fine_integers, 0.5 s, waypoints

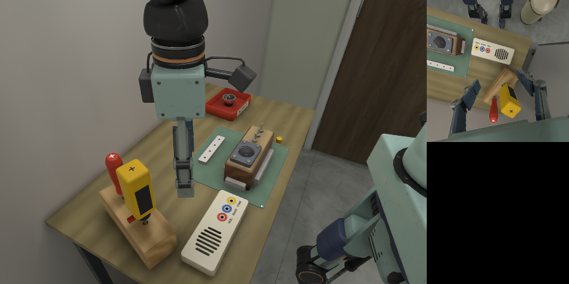R 448 66 219, -1 0 -100, -27 96 0, 94. Camera 345 359 525, 15 -76 -64, -98 -21 2
44779,6578,21914,4246,-31078,-41,9428

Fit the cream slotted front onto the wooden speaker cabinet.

40283,4477,12525,13448,-28313,24,9430
